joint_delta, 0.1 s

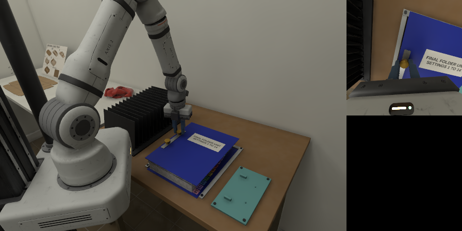R joints -43 37 124 0 19 161, 368 289 76, -1 -1 -100, 89 -46 0, 23. Torso joints 583. Base. Camera 275 -510 609, 8 87 -49, 99 -14 -8

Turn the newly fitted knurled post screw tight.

R500499500500501503515 B500500500
